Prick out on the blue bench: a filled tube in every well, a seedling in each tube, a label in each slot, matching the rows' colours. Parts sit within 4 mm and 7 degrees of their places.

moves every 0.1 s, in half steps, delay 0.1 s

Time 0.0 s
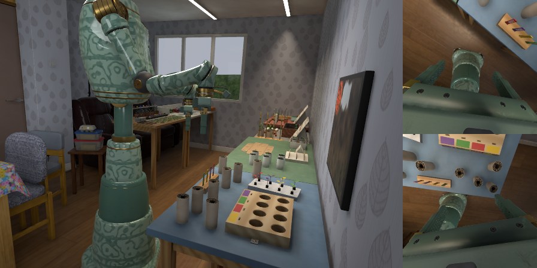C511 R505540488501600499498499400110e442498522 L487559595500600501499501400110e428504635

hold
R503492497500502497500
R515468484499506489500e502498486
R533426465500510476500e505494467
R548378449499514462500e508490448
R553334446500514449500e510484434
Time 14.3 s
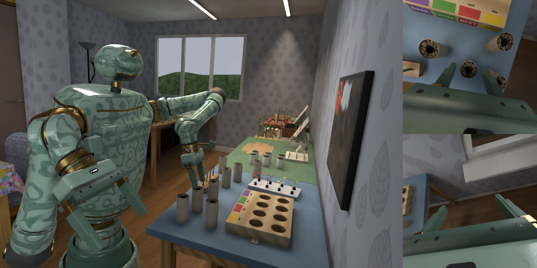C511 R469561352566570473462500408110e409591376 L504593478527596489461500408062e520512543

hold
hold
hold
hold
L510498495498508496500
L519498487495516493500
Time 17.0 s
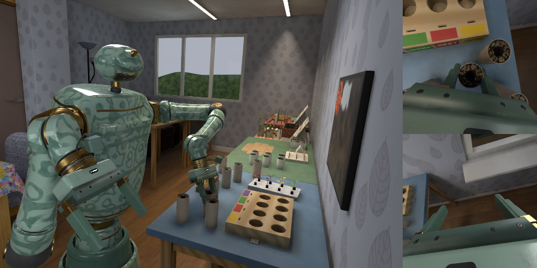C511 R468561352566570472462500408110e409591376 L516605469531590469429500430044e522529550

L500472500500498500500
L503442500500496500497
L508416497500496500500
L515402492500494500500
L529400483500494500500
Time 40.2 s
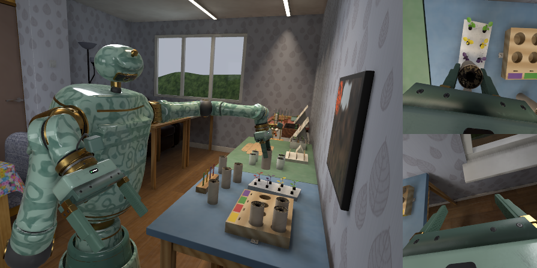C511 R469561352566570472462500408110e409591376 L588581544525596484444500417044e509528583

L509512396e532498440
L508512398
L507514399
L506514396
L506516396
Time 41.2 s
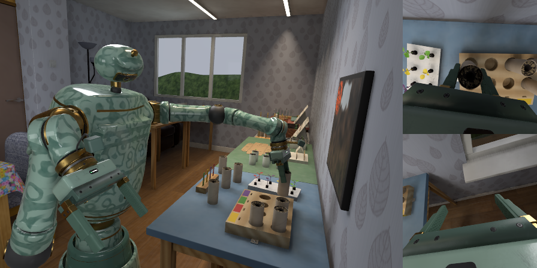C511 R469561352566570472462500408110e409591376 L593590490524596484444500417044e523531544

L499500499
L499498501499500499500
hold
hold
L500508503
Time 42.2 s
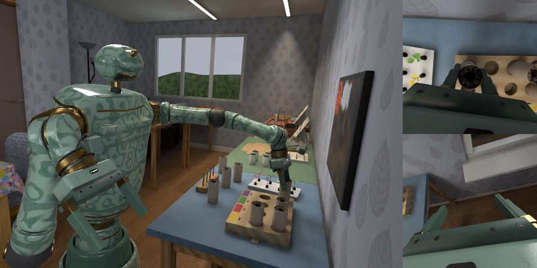C511 R469561352566570473462500408110e409591376 L593598489525595483444500417044e523535541

L497522500e500510497
hold
hold
hold
L500502500499502501518
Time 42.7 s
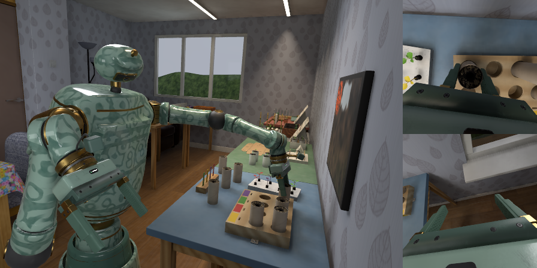C511 R469561352566570473462500408110e409591377 L593602489525595483444500417044e523537541

hold
L500500500500500500500
hold
L499480501
L499452501
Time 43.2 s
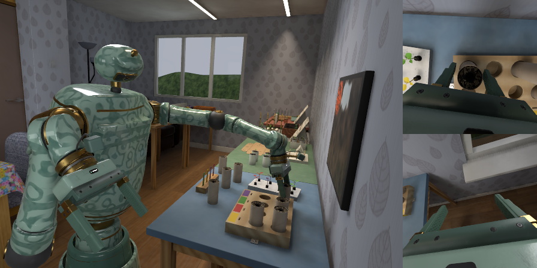C511 R469561352566570473462500408110e409591376 L593602489524595483444500417062e523537541

L496424507
L491406516
L479408535
L467430562
L456464583e478474601
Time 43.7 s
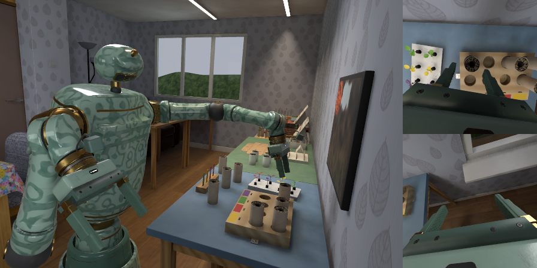C511 R469561352566570473462500408110e409591377 L590581494525595483444500417062e522528548

L451496595500500503500e468488605
L448518598
L448526598
L448530598
L448528598
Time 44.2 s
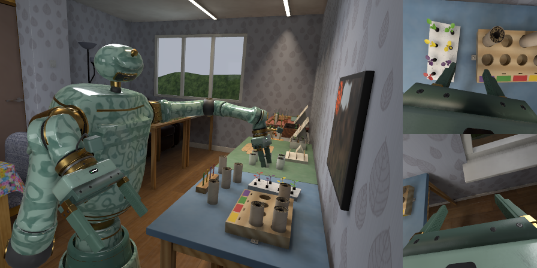C511 R469561352566570473462500408110e409591377 L577582519525595483444500417062e513526576

L448528598
L447528600
L448528598
L449526597
L453524589
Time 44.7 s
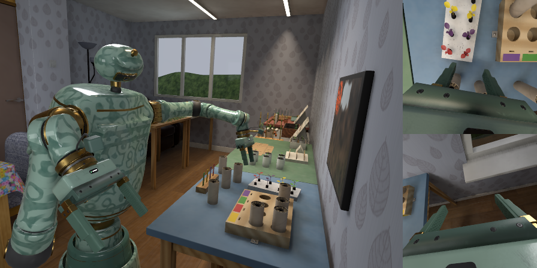C511 R469561352566570473462500408110e409591377 L564590545525595483444499417062e496531598

L458522578
L471514554501500501500
L486506525
hold
hold
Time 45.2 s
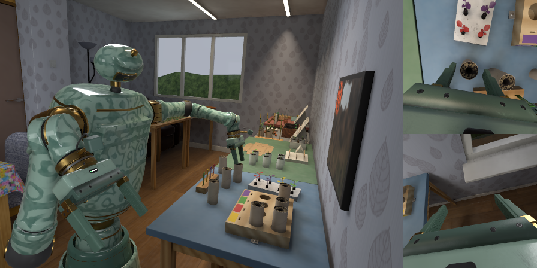C511 R469561352566570473462500408110e409591377 L556594560524596483444500417062e483532607

hold
L500524500
L500548500
L500552500
L499540499500500500493
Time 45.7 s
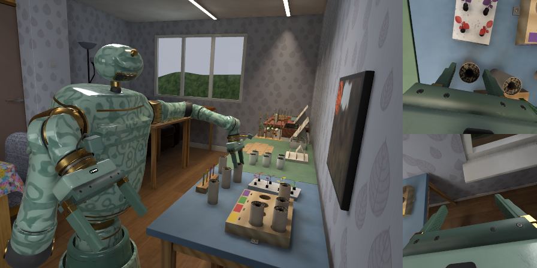C511 R469561352566570473462500408110e409591377 L556601560524596483444500417062e484533606

L499524499
hold
L499502501
hold
L499500501500500500487
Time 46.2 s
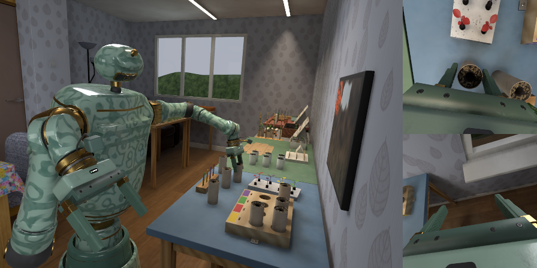C511 R469561352566570472462500408110e409591377 L556605560524596483444500417055e485534606

hold
hold
hold
L501484496
L502460489
L509446465
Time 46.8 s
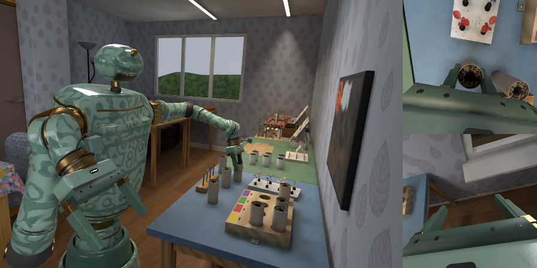C511 R469561352566570473462500408110e409591377 L556603559524596483444500417044e484534606

L520452432
L530466406e567486455
L533480396
L535484394
L530488393
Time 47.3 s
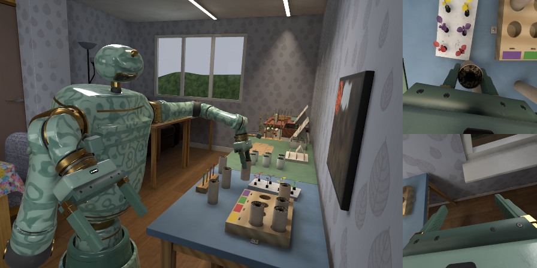C511 R469561352566570472462500408110e409591376 L563593538523596484444500417044e497531597

L529488395
L532488395
L532488395
L532488395
L528496408e539494417
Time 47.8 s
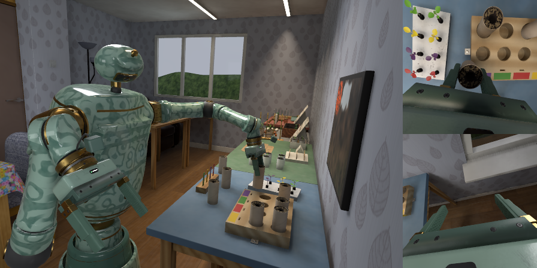C511 R469561352566570472462500408110e409591376 L573590506523596484444500417044e516528571

L520510429e527500433
L512516460e513506461
L505510486
L500502497
hold
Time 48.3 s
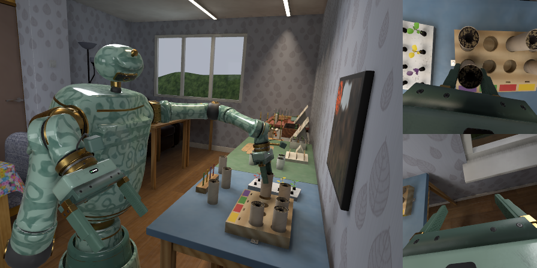C511 R469561352566570472462500408110e409591377 L576593496523596484444499417044e520529561

hold
L500504503
L500512503
L500522503
L499530501
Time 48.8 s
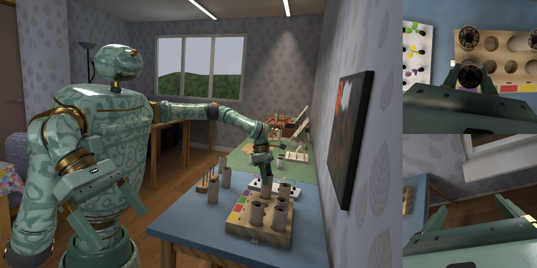C511 R469561352566570473462500408110e409591377 L576595496524596483444499417044e520529561

L499534501
L500532500
L499520499
L499506499
L497500500
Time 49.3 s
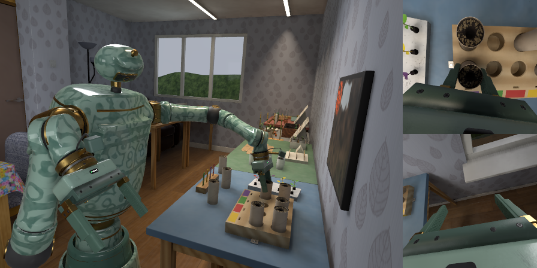C511 R469561352566570473462500408110e409591377 L576602496524596483444500417044e520533560

hold
hold
hold
L499500501500500500518
hold
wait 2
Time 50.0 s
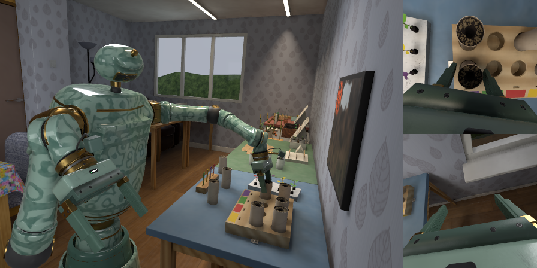C511 R469561352566570473462500408110e409591377 L576602496524596483444500417062e520534560

L500482500
L500454500
L498426506499500499500
L495406514497500497500
L486408533498500496500
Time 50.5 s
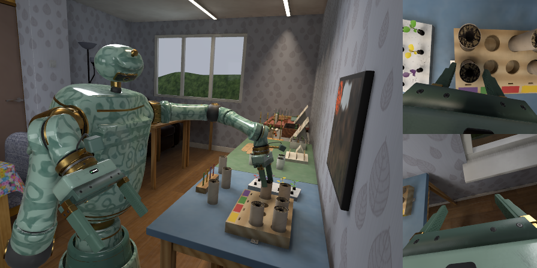C511 R469561352566570473462500408110e409591377 L576591497524595483444499417062e519528564

L477426560498500496500e471462563
L468454581e458482583
L463488596499500499500e450504589
L462510600497500497500
L459518600497500497500
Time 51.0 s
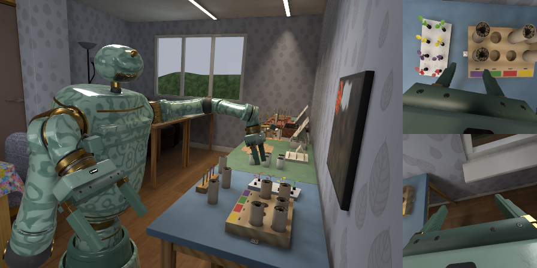C511 R469561352566570473462500408110e409591376 L570578513527594481444500417062e511524580

L459522600499500499500
L461520599500500497500
L461520599498500496500
L461520599
L461520602499500499500
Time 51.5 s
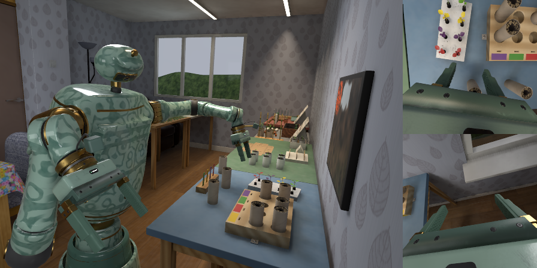C511 R469561352566570473462500408110e409591377 L559583540531593479444500417062e491530602

L462520600497500497500
L461520599498500496500
L461520599e414518531
L461520599499498499500e417522525
L462520597497498497500e422522516
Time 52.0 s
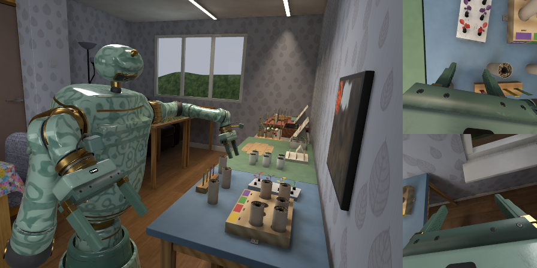C511 R468561352566570473462500408110e409591376 L547589570534591477444500417062e462536615

L465518591498500496500e433518510
L468516578
L478510555499500499500
L490504526
hold
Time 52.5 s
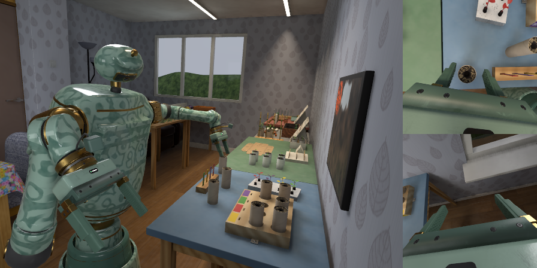C511 R468561352566570473462500408110e409591376 L540593589536590475444499417062e450539616

L501500499
hold
L500512497
L500536494
L498550496
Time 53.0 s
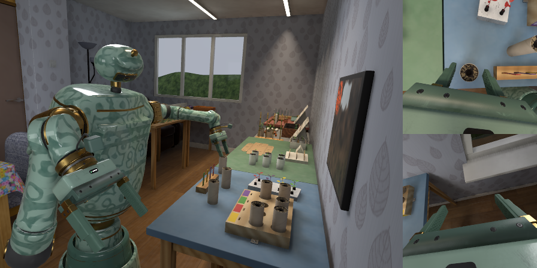C511 R468561352566570473462500408110e409591376 L540594589536590475444499417062e450539616

L499548499e504510501
L500534500501500499494
L500516500
L499504499500500500500
hold
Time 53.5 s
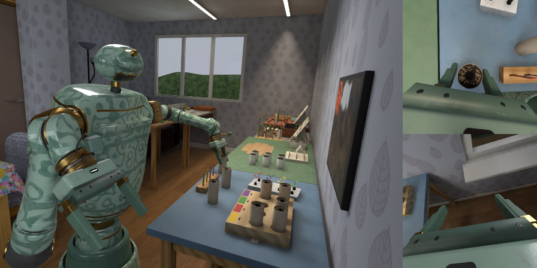C511 R469561352566570472462500408110e409591377 L540605589536590476444500417056e451541616

hold
L499500501500500500486
hold
L500496500
L502478494500502500500
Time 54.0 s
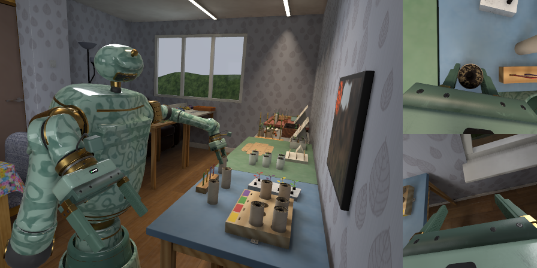C511 R468561352566570472462500408110e409591377 L540605589536590475444500417044e451541616

L506458484500504500497
L516456455500506500500
L527466428500510500500
L534470413500512500500e563488492
L538470406500512500500e571488486
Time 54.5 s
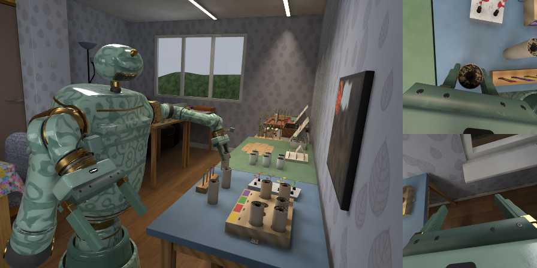C511 R468561352566570472462500408110e409591377 L543597580535590474440500420044e456538616

L536468401500512500500e575486481
L535468403500512500500e577484477
L538470403500512500500
L537470404500512500500
L537470404499514499500
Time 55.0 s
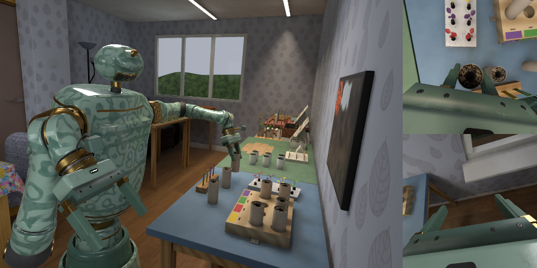C511 R468561352566570472462500408110e409591376 L553589554531590471431500427044e477534610

L535470406499514499500
L537468404499512499500
L537468404500512500500
L536470401500512500500e568468435
L537470404499512499500
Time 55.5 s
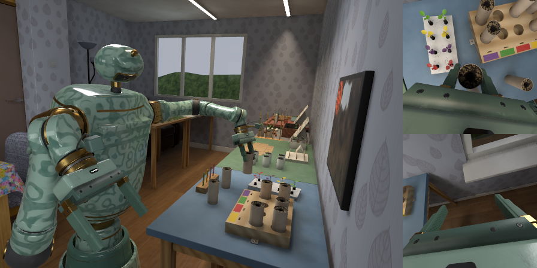C511 R469561352566570472462500408110e409591376 L564581528527590467423500436044e497528596

L537468404499512499500
L537470404500512500500
L537468404500512500500
L537470404500512497500
L537472404500512497500
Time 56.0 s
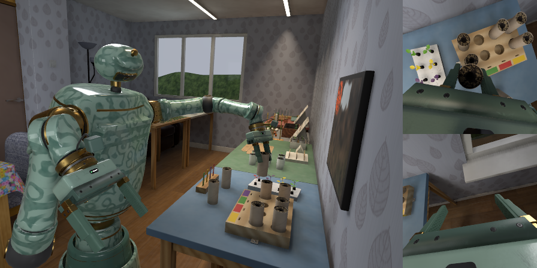C511 R469561352566570472462500408110e409591377 L575572499522590463416499446044e516521570

L537480404500512500500
L535506409499512499500
L533536417499512499500
L525568439500512497500e515536425
L516586461500512497500
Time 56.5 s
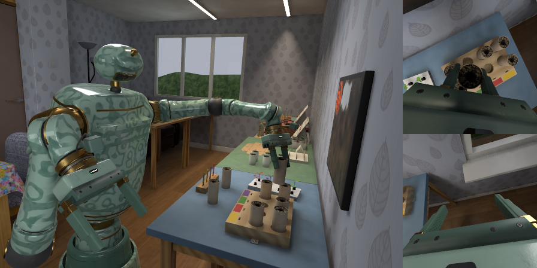C511 R468561352566570472462500408110e409591377 L583573476518590461410499456044e522523548

L509586481499510499500
L504574496500508500500
L501542501
L500514503
hold
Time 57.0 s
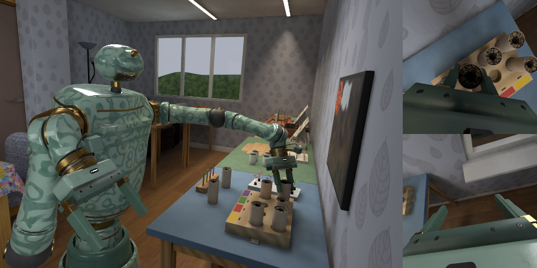C511 R469561352566570473462500408110e409591376 L586592470515590460407499463044e523534539

hold
hold
hold
L499504501
L499514501499500499500
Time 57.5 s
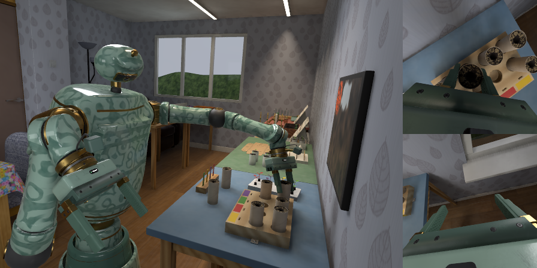C511 R469561352566570473462500408110e409591376 L586592470515590460407499463044e523534539

L500524500
L500530500
L499534499
L497534500
L499520501
